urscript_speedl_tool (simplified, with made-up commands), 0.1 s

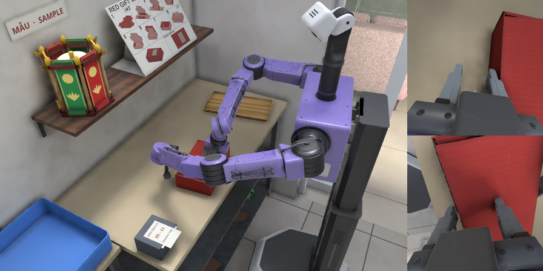R 4 1049 1112, -17 98 7, -91 -19 38, 66. L -145 1086 1187, 27 71 65, 92 0 -38, 42. Base. Camera 1947, -2 63 78, 100 3 0

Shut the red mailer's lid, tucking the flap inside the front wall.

right: speedl(in_tool([0.001, 0.002, 0.008, 0.48, -0.02, 0.00]), a=5)
right: rq_move(75)
left: speedl(in_tool([0.000, 0.000, 0.000, 0.00, 0.00, 0.00]), a=5)
left: rq_move(141)
set_base([0.000, 0.000, 0.00])
